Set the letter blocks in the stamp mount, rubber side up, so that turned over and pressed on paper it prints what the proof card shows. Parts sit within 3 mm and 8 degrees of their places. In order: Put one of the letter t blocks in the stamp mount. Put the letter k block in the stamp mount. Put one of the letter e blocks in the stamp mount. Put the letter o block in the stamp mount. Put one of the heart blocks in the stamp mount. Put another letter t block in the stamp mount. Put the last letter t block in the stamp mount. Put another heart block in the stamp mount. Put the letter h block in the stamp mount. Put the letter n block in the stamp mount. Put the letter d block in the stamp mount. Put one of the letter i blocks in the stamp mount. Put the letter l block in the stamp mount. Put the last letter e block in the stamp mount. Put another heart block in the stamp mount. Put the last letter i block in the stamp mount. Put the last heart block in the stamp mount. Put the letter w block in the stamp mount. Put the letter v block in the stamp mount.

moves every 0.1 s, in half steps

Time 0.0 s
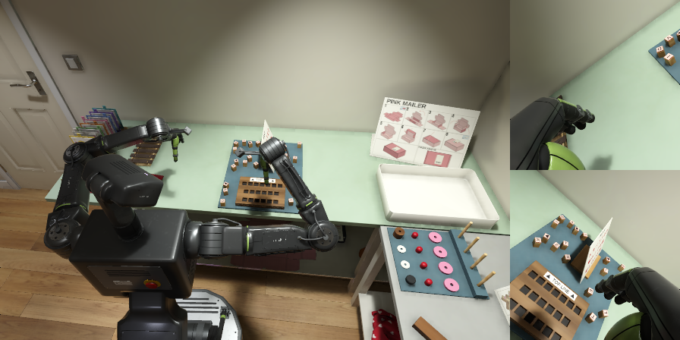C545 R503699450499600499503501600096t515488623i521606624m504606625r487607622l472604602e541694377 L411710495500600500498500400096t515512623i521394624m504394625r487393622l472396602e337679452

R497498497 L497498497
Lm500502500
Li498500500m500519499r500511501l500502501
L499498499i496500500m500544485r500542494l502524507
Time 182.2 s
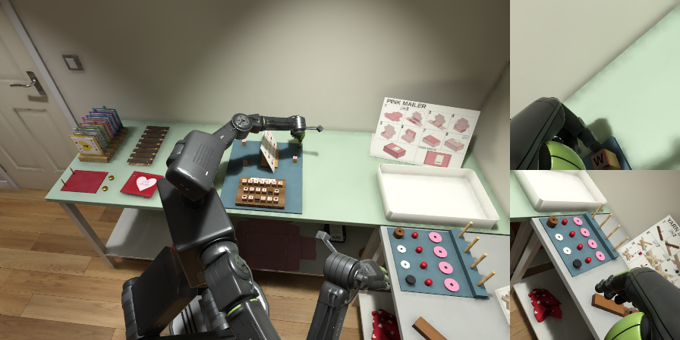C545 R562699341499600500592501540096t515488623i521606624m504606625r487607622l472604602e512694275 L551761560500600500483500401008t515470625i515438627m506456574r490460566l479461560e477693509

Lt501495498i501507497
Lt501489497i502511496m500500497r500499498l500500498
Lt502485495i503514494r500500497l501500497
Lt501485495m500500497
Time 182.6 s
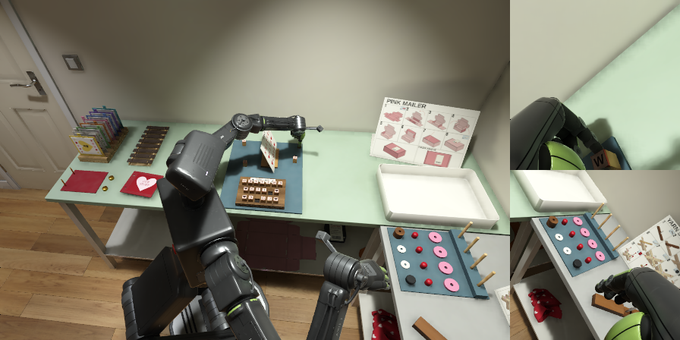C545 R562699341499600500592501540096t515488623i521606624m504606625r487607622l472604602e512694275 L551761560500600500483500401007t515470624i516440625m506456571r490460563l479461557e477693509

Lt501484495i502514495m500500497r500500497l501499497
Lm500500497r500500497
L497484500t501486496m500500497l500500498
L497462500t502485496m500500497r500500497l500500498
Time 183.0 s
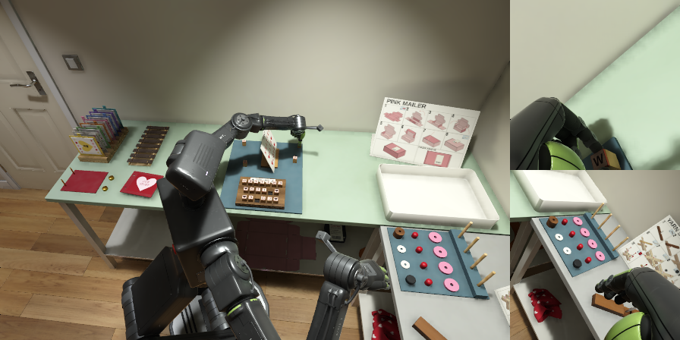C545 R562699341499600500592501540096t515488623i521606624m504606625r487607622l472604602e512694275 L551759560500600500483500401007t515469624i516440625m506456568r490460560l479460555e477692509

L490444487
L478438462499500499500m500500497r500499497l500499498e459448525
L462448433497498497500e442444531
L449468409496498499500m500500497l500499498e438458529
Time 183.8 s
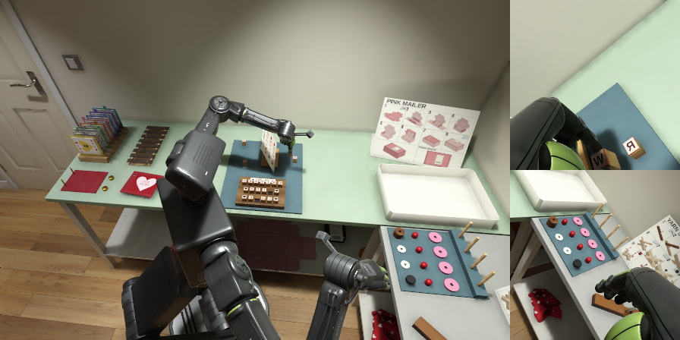C545 R562699341499600500592501540096t515488623i521606624m504606625r487607622l472604602e512694275 L534745525504600497485497401006t515469624i516439625m506456563r490458557l478459551e456677519

L443492389494498497500e479490505
L442492391496498499500e487490502
L440494389496498499500e499494499
L442496391496498499500e508494497
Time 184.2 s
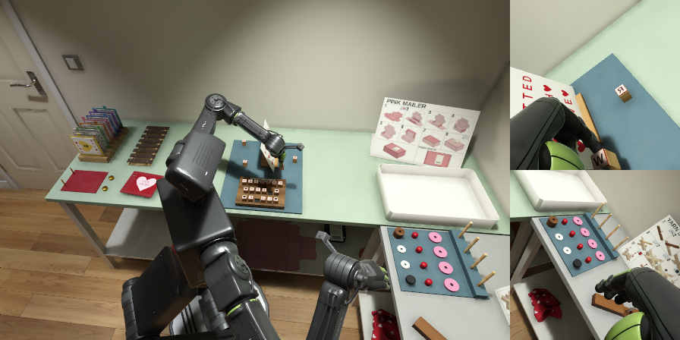C545 R562699341499600500592501540096t515488623i521606624m504606625r487607622l472604602e512694275 L521744502506600494486495401007t515469624i516439625m506455562r490458556l478458551e453675520

L443502392496498499500e521494493
L448508396496498499500e534498488
L455518412494498500500e539504485
L462530430494498500500e539508485
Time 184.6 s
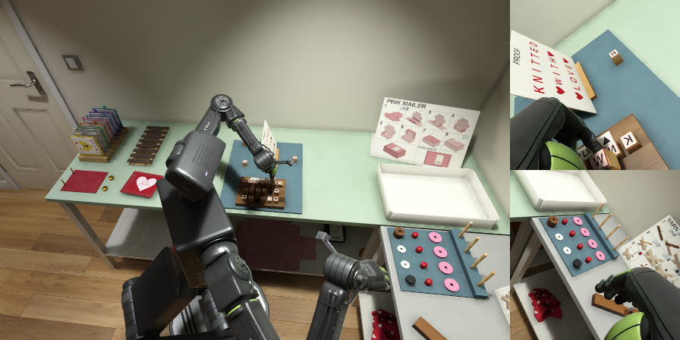C545 R562699341499600500592501540096t515488623i521606624m504606625r487607622l472604602e512694275 L511746481508599492488493401007t515469624i516439625m506455562r490458556l478458551e459674517

L474536455e534518488
L488538480497500500500e520522497
L497530497
L499514501
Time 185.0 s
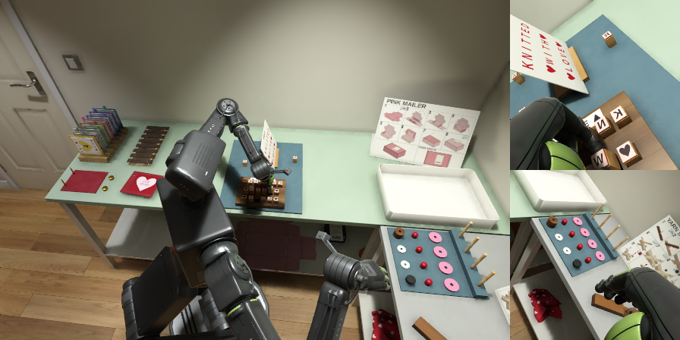C545 R562699341499600500592501540096t515488623i521606624m504606625r487607622l472604602e512694276 L509753477508599491488492401007t515469624i516439625m506455562r490458556l478458551e464678516

hold
hold
L499500501
L499504501499496501500
L499508501497492503500
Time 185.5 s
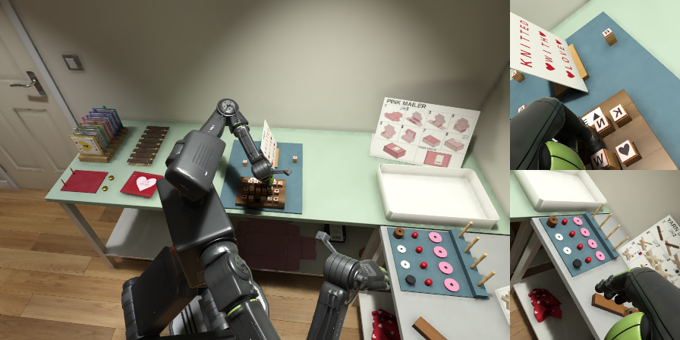C545 R562699341499600500592501540096t515488623i521606624m504606625r487607622l472604602e512694276 L509754477507599490490491401007t515469624i516439625m506455562r490458556l478458551e464679516

L499508501499492501500
L496506504
L496504504501500501500
L499504499507500507500
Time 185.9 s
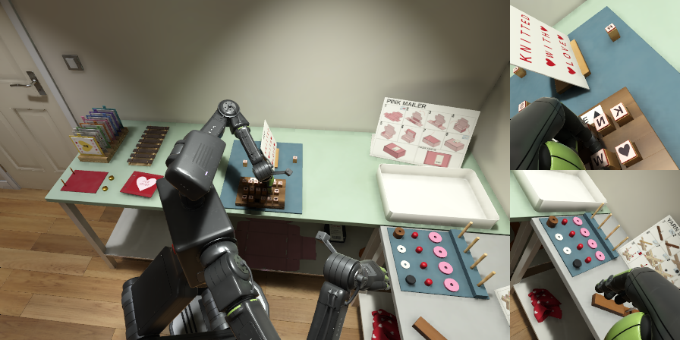C545 R562699341499600500592501540096t515488623i521606624m504606625r487607622l472604602e512694276 L509756477506599491493491401007t515469624i516439625m506455562r490458556l478458551e465680516

L503506494514500511500t503485496r500499500
L503508494513500510500
L501510496507500507500
hold
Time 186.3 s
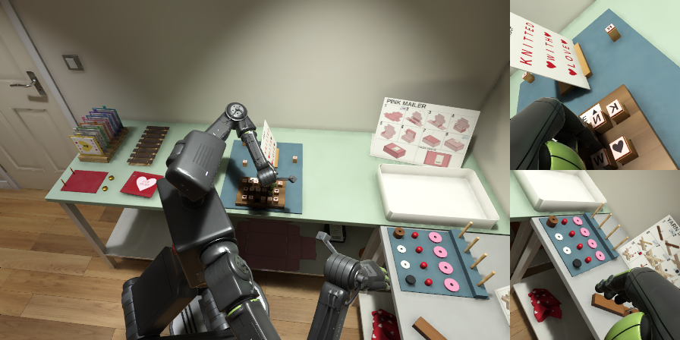C545 R562699341499600500592501540096t515488623i521606624m504606625r487607622l472604602e512694275 L509758476499600499493499400007t516469624i516439625m506455562r490457556l478458551e473681512

hold
Lt502488496i501513496
Lt501495499i501505499
Lt500501500i500499500
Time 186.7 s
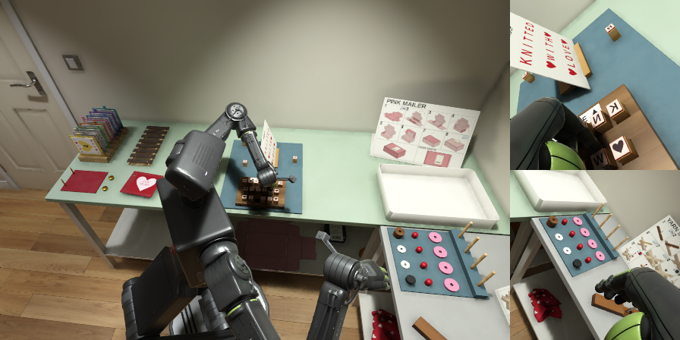C545 R562699341499600500592501540096t515488623i521606624m504606625r487607622l472604602e512694276 L509758476499600499493499400008t516469624i516438626m506455562r490457556l478458551e473681511

Lt500503500i500497500
Lt500505500i500496500
Lt500505500i500495500m500501504r500502504l500502503
Lt500503500r500501503l500501503
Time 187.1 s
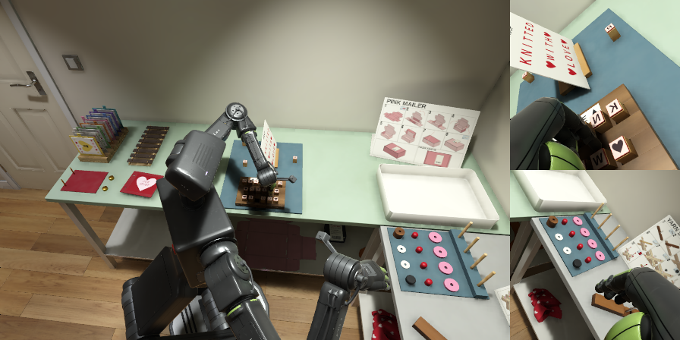C545 R562699341499600500592501540096t515488623i521606624m504606625r487607622l472604602e512694275 L509758476499600499493499400015t515474624i516433626m506455564r490458558l478459552e473681511

Lm500502508r500502507l501502506
Lm500502505l501501503
L497478503m500502504r500500504
L499450504m500500502r500500502l500500502
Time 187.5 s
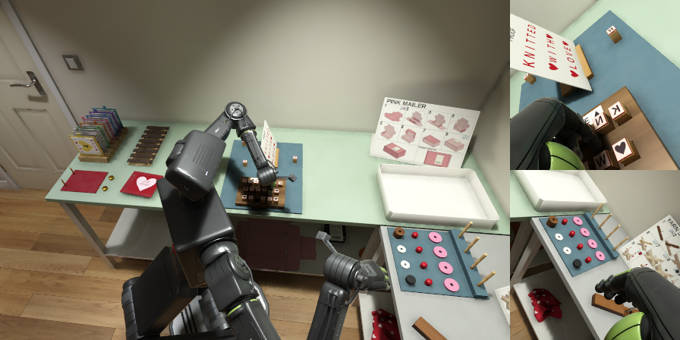C545 R562699341499600500592501540096t515488623i521606624m504606625r487607622l472604602e512694275 L509755476499600499493499400015t515475624i516432626m506458571r490459563l479460556e472680512

L497424523m500500502r500500502e463452512
L494406547501500499500m500500502e435446524
L490400571500498497500m500500502r500500502l500500502e409456531
L487402588500498497500m500499502e396470533
